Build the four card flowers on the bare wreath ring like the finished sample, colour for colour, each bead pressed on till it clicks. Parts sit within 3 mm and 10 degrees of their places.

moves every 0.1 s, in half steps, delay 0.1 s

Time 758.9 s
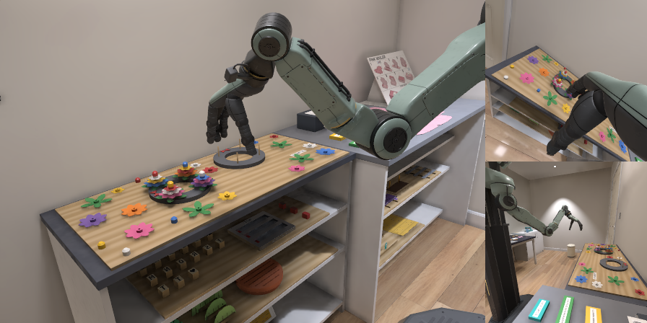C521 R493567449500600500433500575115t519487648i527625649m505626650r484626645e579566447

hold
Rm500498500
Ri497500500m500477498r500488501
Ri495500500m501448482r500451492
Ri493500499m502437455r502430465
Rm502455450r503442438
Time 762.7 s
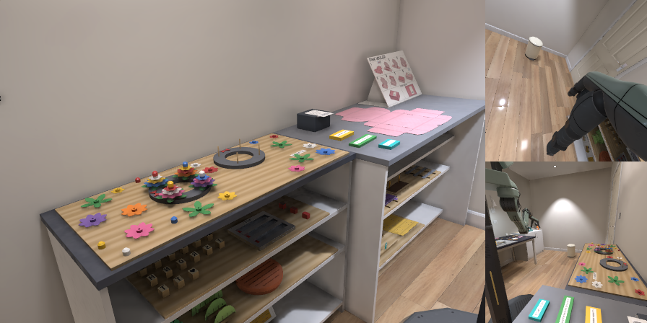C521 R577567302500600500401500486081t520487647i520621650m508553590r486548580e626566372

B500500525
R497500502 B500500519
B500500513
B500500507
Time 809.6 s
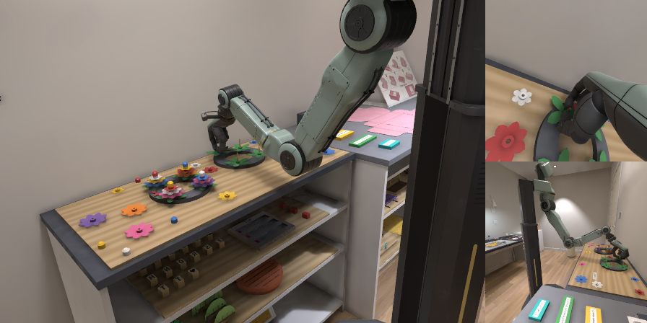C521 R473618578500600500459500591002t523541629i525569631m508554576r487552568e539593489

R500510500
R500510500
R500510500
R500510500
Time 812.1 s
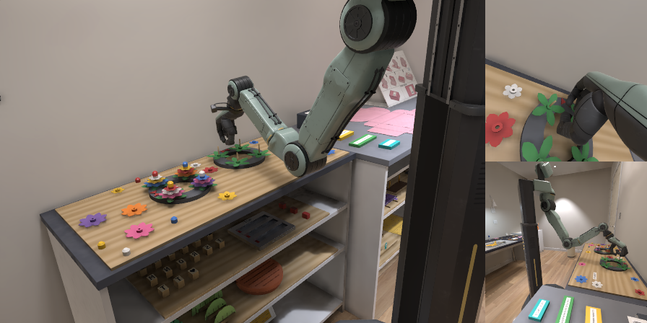C521 R482611578500600501459499591007t522538628i524575631m508552590r487548580e543595489

R604500503499502498500
R603500501
R603500504
R603500504500502500500
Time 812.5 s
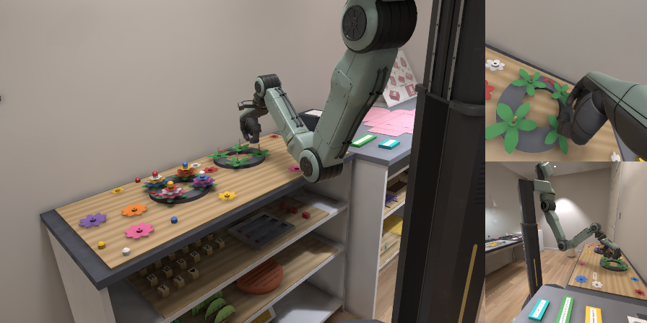C521 R507611579500600500460500592007t522538628i524575631m508552590r487548580e554599486

R604500503
R603502501499502498500
R602500502
R602500502
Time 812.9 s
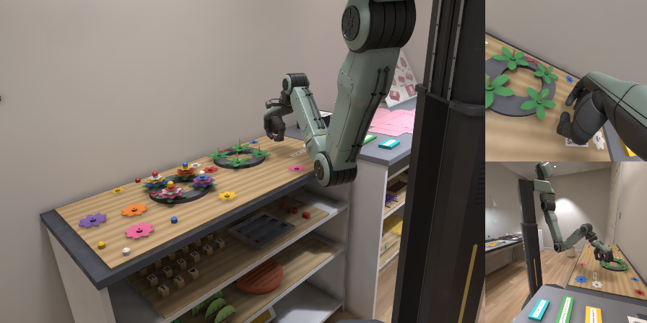C521 R530611579500600501461499592007t522538628i524575631m508552590r487548580e563601483

R604500503
R604500503500502500500
R603500504
R600506503499502498500
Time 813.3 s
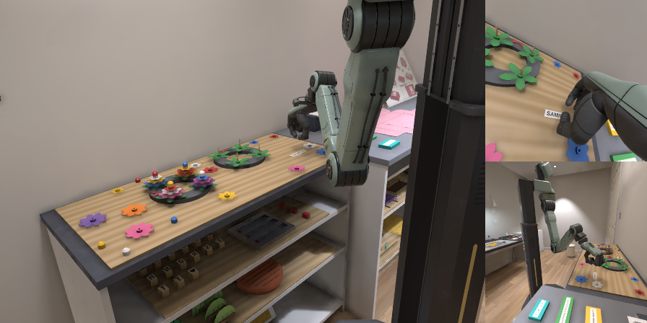C521 R553611580499600500462499592007t522538628i524575631m508552590r487548580e571602482

R597512503
R574520502
R549526500
R522520500
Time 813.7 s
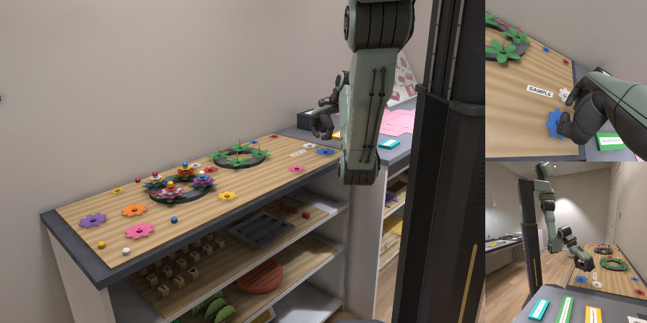C521 R573614580499600500462500593007t522538628i524575631m508552590r487548580e578602482

hold
R500500500
hold
R500502500
R498516501
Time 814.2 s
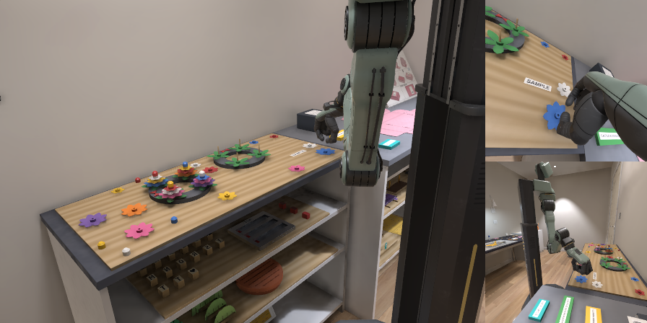C521 R577616580500600500462500593007t522538628i524575631m508552590r487548580e579602481

R497530500
R497538500
R500540500
R500528500
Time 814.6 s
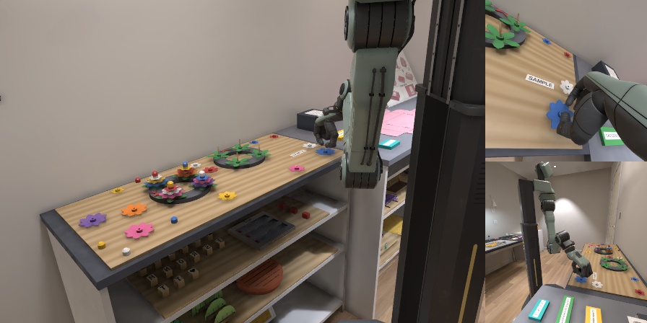C521 R576622581500600500462500593007t522538628i524575631m508552590r487548580e578603479

R500516500
hold
hold
Rt500501500i500498500
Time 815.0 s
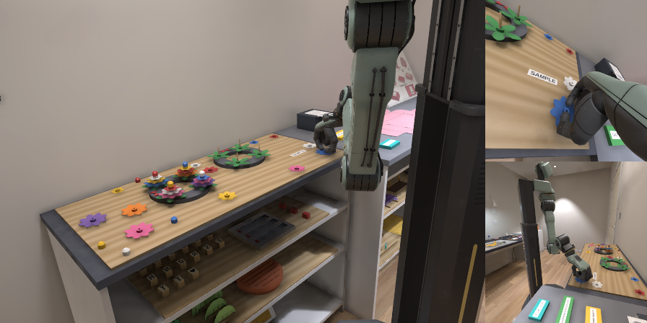C521 R576626581500600500462500593007t522538628i524575631m508552590r487548580e578604477

Rt500504500i501495500
hold
Rt500503500i501496500
Rt500502500i500498500
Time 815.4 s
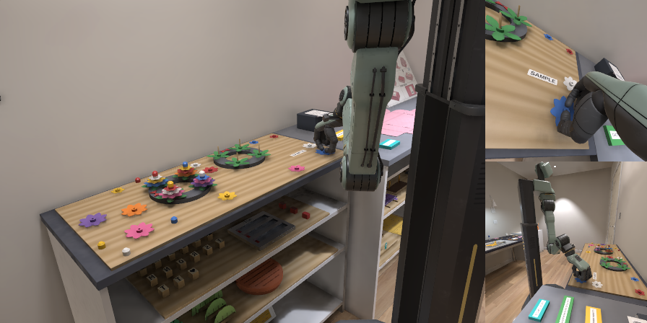C521 R576626581500600500462500593001t522541628i525571631m508552590r487548580e578604477

Rt500499500
Rt500500499i500498498m500500499r500500499
Rt500502498i500496497m500500497r500500497
Rt500505498i501494498m500499496r500500496
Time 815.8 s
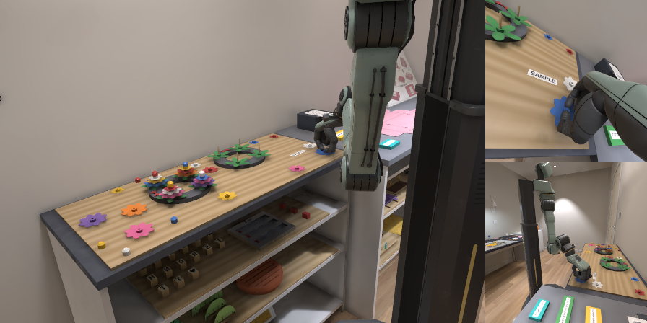C521 R576626581500600500462500593001t522540628i524569630m508552589r487548579e578604477

Ri501494498m500500496r500500496
Rm500500496r500500496
Rm500500496r500500497
Rm500500496r500500497
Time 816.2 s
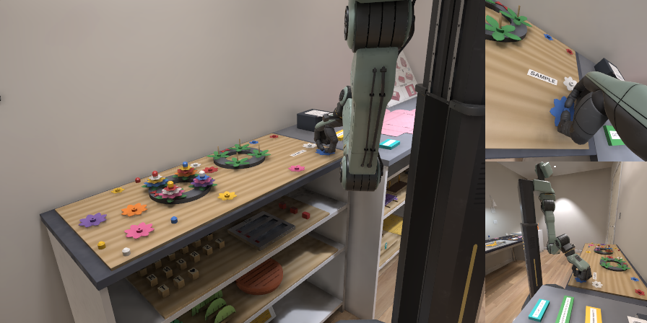C521 R576626581500600500462500593001t522540629i524569631m508552584r487548574e578604477

R500498500m500500496r500501497
R500484500
R496466501500502500500t501506497m500500496r500501497
R473444504
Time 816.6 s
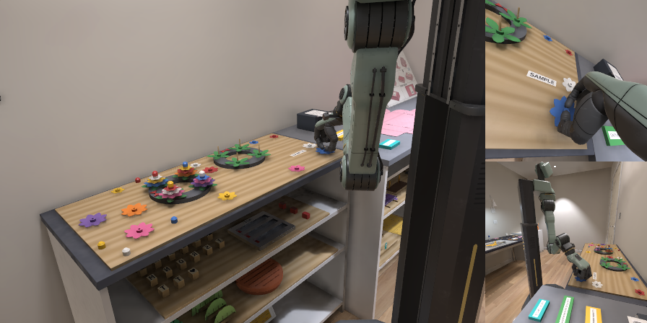C521 R576625581500600500462500593001t522540629i524569631m508552580r487549571e578603478

R446432511500504500500
R421442516500504500500m500502499r500502498
R403462519500504500500
R396476519500506500500
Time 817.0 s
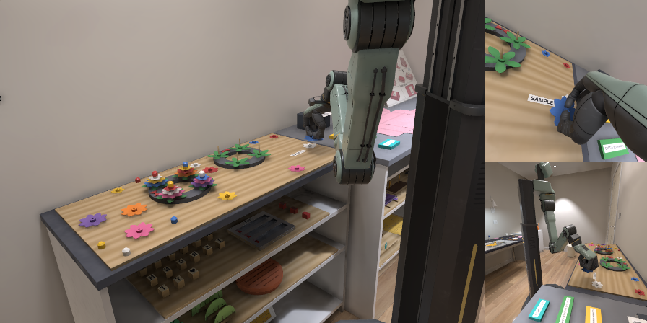C521 R563611583500600500465500594002t523540629i524569631m508553576r487551568e575601484

R394486520500506500500
R393494521500506500500
R393498521500506500500
R393500521501506502500
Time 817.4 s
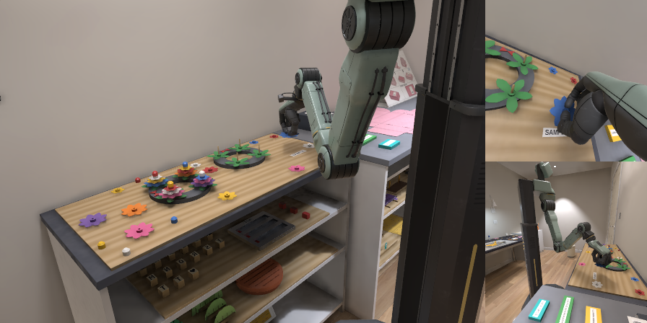C521 R539608588501600500470501595002t523540629i524569631m508554576r487552567e566599489

R392500520501504502500
R393500518501504502500
R393498521501506502500
R394500520501506502500
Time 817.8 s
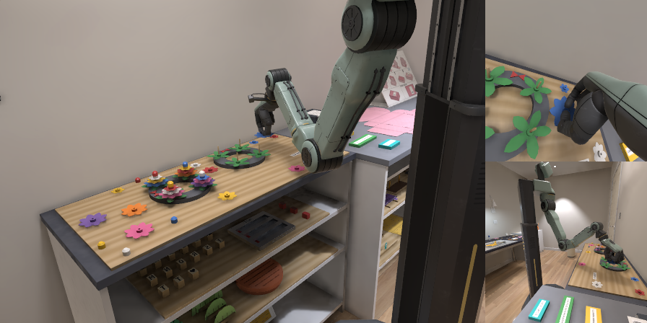C521 R515609592500600499474501597002t523540629i524569631m508554576r487552567e555595494

R401502518501504502500
R421504513
R446504511503502500500
R475504506
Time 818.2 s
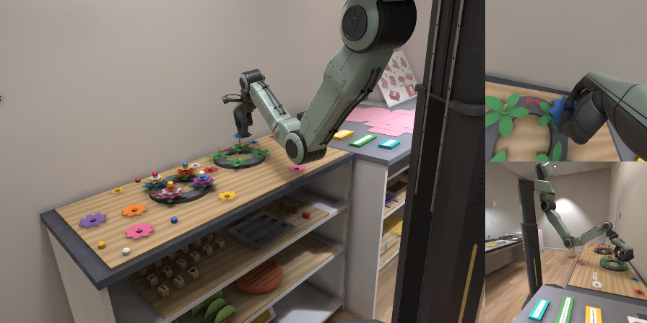C521 R497609596500600499477501597002t523540629i524569631m508554576r487552567e544589499

hold
hold
hold
hold
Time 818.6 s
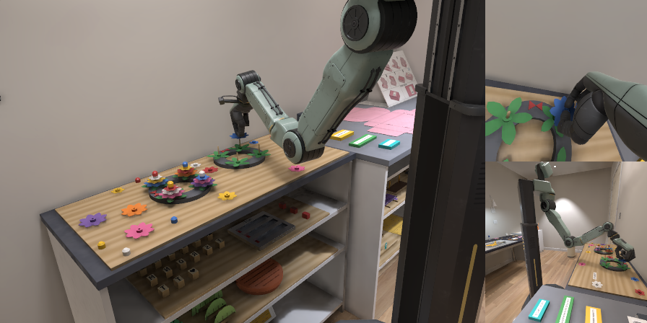C521 R494609596500600500477500597002t523540629i524569631m508554576r487552567e542589500

hold
R500502500500498500500
R502506499500496500500
R502508499498496501500
R500510500
R500510500
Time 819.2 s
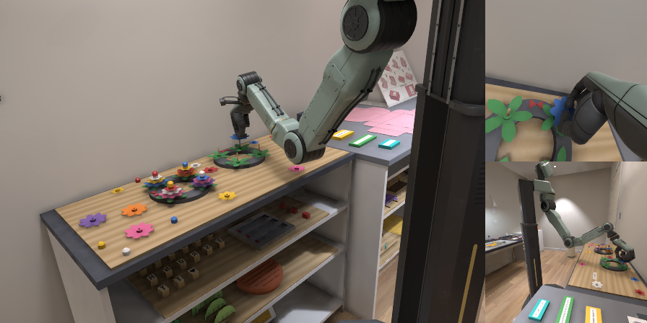C521 R494611596500600500475500597002t523540629i524569631m508554576r487552567e543589499

R500510500
R500510500
R500510500
R500510500
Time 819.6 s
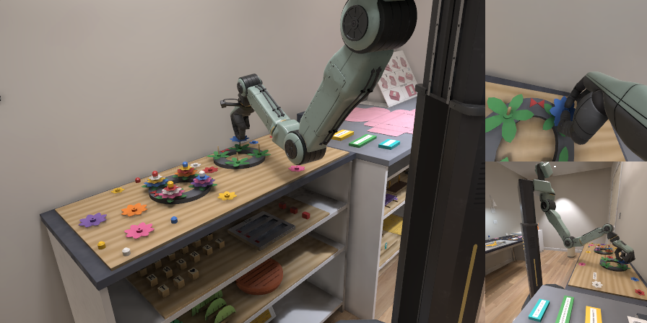C521 R494613596500600500475500597002t523540629i524569631m508554576r487552567e544589499

R500510500
R500512500
R500512500
R499510498
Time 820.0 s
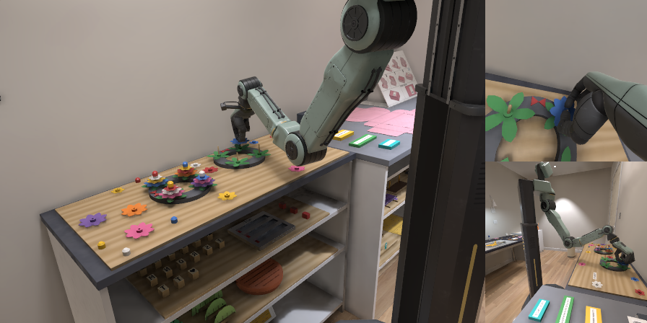C521 R494615596500600500475500597002t523540629i524569631m508554576r487552567e544590498

R500510497
R502510499
R500510500
R500512500
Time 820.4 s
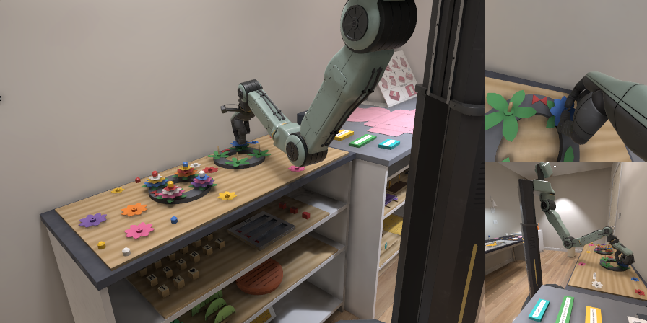C521 R494618596500600500475500597002t523541628i524569631m508554576r487552567e544591497

R500512500
R502508499t500503499i501497499
Rt499500500i500499500
Rt500499500i500501500
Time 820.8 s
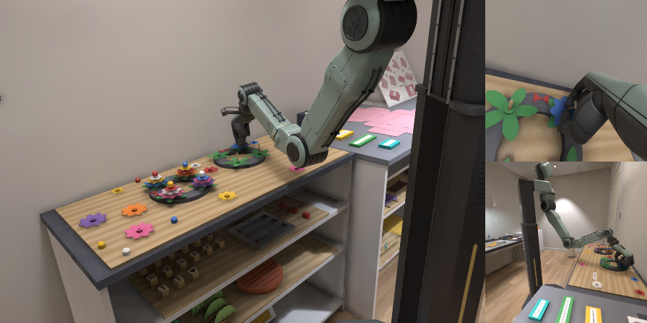C521 R494620596500600500475500597002t523541628i524569631m508554576r487552567e545591497

hold
Rt501498500i500502500
Rt500496500i499505500m500499504r500498504
Rt500497500m500498508r500497507
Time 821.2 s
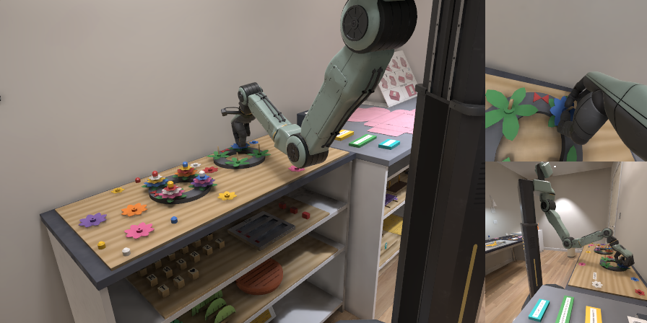C521 R494620596500600500475500597004t523539628i524570631m508554576r487552567e545591497

Rt499499500m500498509r500497508
Rm500500507r500499507
Rm500501505r500500505
Rm500500503r500500503
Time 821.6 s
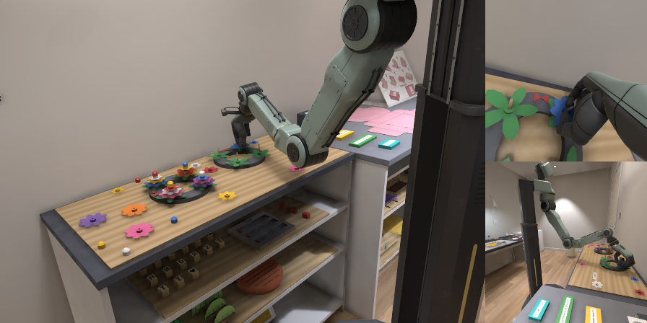C521 R494620596500600500475500597007t522537628i524575631m508552586r487548576e545591497

Rm500500502r500500502
hold
hold
R500472500m500500501
R495446493
